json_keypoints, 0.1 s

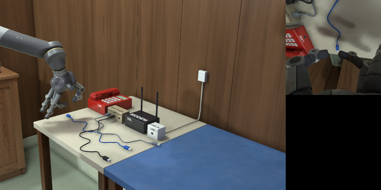R 644 194 867, 35 12 -93, -91 30 -30, 25, tips 0 -25 158, 30 125 157, 0 23 160, -30 125 157. Base. Camera -274 -1014 1409, 73 61 -31, 65 -76 3
{"arm": {"points": [602.0, 179.7, 978.9, 664.2, 187.3, 874.1, 623.5, 200.8, 860.6], "thumb": [0.0, -25.0, 157.7], "index": [30.3, 124.6, 157.1], "middle": [0.0, 23.2, 159.9], "ring": [-30.3, 124.6, 157.0]}, "base": [0.0, 0.0, 0.000]}

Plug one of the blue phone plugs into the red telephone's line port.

{"arm": {"points": [596.9, 188.0, 974.8, 659.5, 199.0, 870.5, 617.5, 206.1, 855.8], "thumb": [0.0, -24.9, 157.7], "index": [30.3, 124.9, 156.8], "middle": [0.0, 23.3, 160.0], "ring": [-30.3, 124.9, 156.7]}, "base": [0.1, 0.0, 0.000]}
